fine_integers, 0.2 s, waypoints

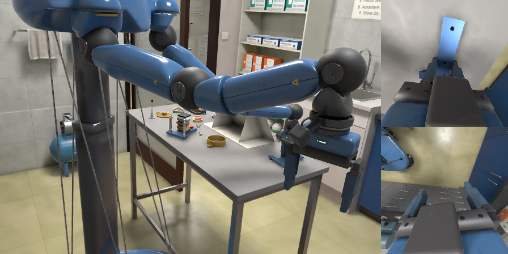R 707 -447 343, 0 0 -100, 94 -35 0, 94. L 627 427 20, 0 0 -100, 75 -66 0, 36. Base. Camera 660 -1016 648, -32 88 -34, 94 35 4
70736,-44732,34263,25798,17909,22,9400,62719,42692,2034,-28660,-12860,24,3622,0,0,0

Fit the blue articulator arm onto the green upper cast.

70728,-44719,34273,25798,17910,24,9400,62676,42385,3490,-28665,-12864,6,2634,-12,6,0
